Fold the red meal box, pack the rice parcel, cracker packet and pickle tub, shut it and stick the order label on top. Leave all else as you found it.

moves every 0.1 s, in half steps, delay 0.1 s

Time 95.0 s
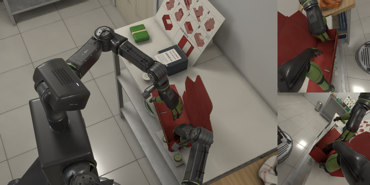C554 R539841435500600500458500591021t516528624i523566625m506563624r490543561l479541553e527794344 L521830470475595516419470550096t515519619i521388620m504386622r487386618l471389597e458775527

Ri500501500r500499500 L489498478500466504500
Rt499499500m500501500r500499501l500499503 L483500472499466502500e512492492
Rm500501500r500499502 L478504468500464500500e511494494
Rm500501500r500499502l500499502 L481512467499464497500e515500489
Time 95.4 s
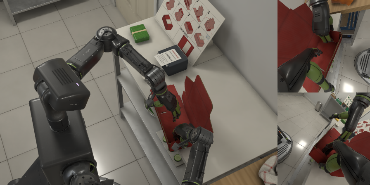C554 R539841435500600500458500591025t514526624i524568625m506565625r490542561l479540555e527793344 L518830465469595509409467527096t515519619i521388620m504386622r487386618l471389597e460773525

Rr500499502l500500502 L486524471499466497500
Rt501500500 L498538482499472497500
Rr500500502 L507548492499480497500
Rl501500501 L510546497501488498500
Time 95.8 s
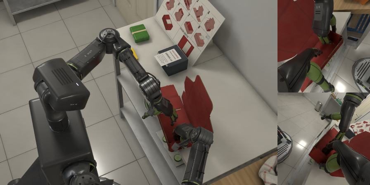C554 R539840435500600500458500591026t514526624i523568625m506566625r490541563l478539557e527793344 L515834459469595502405469506096t515519619i521388620m504386622r487386618l471389597e463775523

L506538500501496498500
L502532501
L497534501
L495534502m500495500
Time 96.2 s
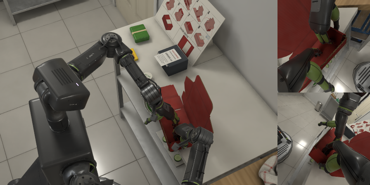C554 R539840435500600500458500591026t515526624i523568625m506566625r490541564l479539558e527793344 L518842459473596500404473499096t515519619i521387620m504391621r487386618l471389597e464780522

Lm501492501
hold
Lm501490501
Li500499500m501489501
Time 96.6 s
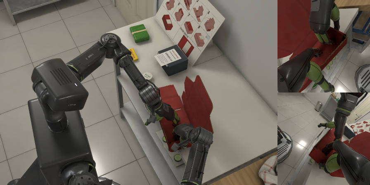C554 R539840435500600500458500591026t515526624i523568625m506566625r490541564l479539558e527794345 L519843459476597500403476498096t515519619i521388620m504394620r487386618l471389597e464781522

Rr500500501 Lm501487501
R501500498 Lm501486501
R501500496 Lm500484501
R501500496 Lm500482500
Lm500481499
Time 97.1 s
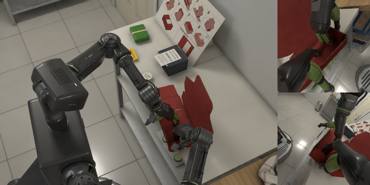C554 R539840434500600500458500591026t515526624i523568625m506566625r490541565l479539558e527794344 L519843459477597500403477498096t515519619i521387620m504394621r487386618l471389597e464781522

Rt500499500i500501500m500503500r500499501l500500501
Lm500481497
Rr500499501 Lt500489505i500513505m500503503r500512504l501511507
Rt500499500 L496530500498498516500i500514505m500506503
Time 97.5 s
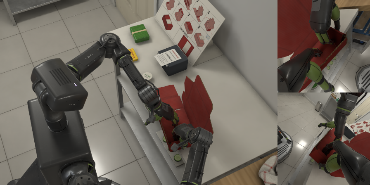C554 R539840434500600500457500591029t515525624i523570625m506568625r490540566l479539559e527794344 L519843459477597500403477498096t515519619i521387620m504393622r487386618l471389597e464781522

Rr500500501 L496532499498496516500t500489504i500512504m500507503r500511503l501510506
Ri501499500 L492530499t500492502i500509501m500508503r500512501l500505503
L487530499500496517500t500494501i500514501m500516502r500512500
Ri500498500 L488532497500496517500i500514500r500512500
